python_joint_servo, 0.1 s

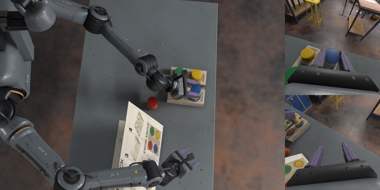R joints 100 52 -120 71 -24 22 -94, 710 -359 116, 56 43 -71, 62 -79 0, 60. L joints 65 -3 -70 54 -13 -59 -99, 762 -70 111, 84 0 -54, 1 -100 0, 43. Torso joints 356. Base. Camera 460 -774 1965, 4 35 -94, 100 -4 2
right.servo_j([1.742, 0.912, -2.100, 1.242, -0.420, 0.384, -1.642])
right.gripper.move(0.060)
left.servo_j([1.138, -0.046, -1.214, 0.941, -0.224, -1.027, -1.729])
left.gripper.move(0.043)
torso.move(0.356)
base.move(0.000, 0.000, 0.000)

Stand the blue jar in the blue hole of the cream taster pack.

right.servo_j([1.742, 0.911, -2.100, 1.239, -0.420, 0.386, -1.643])
left.servo_j([1.138, -0.047, -1.225, 0.932, -0.214, -1.016, -1.729])
left.gripper.move(0.033)
